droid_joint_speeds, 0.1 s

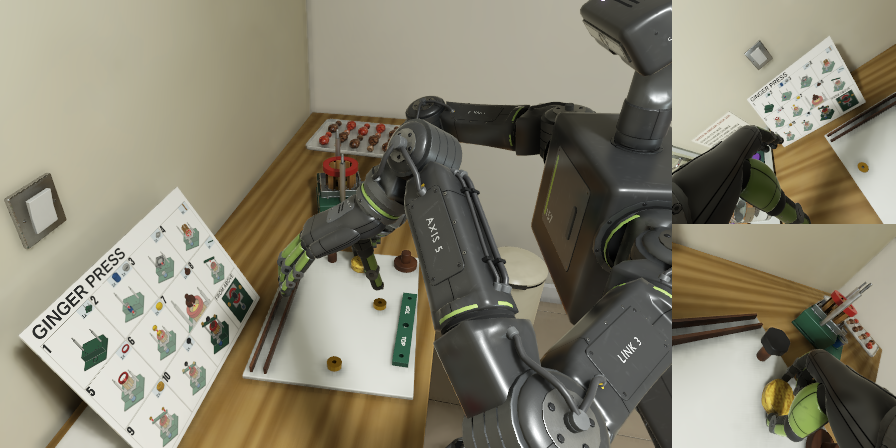R joints 80 40 -105 115 51 -103 142, 432 -224 30, 1 1 -100, 44 -90 -1, 31, tips 15 15 124, 15 77 125, 6 43 71, -10 41 63, -21 40 56. L joints 90 51 -59 121 71 -102 62, 449 196 307, 0 0 -100, -100 0 0, 96, tips 15 12 123, 21 -106 124, 4 -106 125, -13 -107 122, -28 -104 102. Torso joints 440. Base. Camera 385 726 736, 9 -84 -54, -99 -11 -1

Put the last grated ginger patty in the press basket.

[0.00, 0.00, 0.00, 0.00, 0.00, 0.00, 0.00, 0.84, 0.000, 0.000, 0.000, 0.000, 0.000, 0.000, 0.000, 0.000, 0.000, 0.000, 0.000, 0.000, 0.000, 0.000, 0.000, 0.00, 0.00, 0.00, 0.00, 0.00, 0.00, 0.00, 0.00, 0.000, 0.000, 0.000, 0.000, 0.000, 0.000, 0.000, 0.000, 0.000, 0.000, 0.000, 0.000, 0.000, 0.000, 0.000, 0.000, 0.000, 0.000, 0.00]
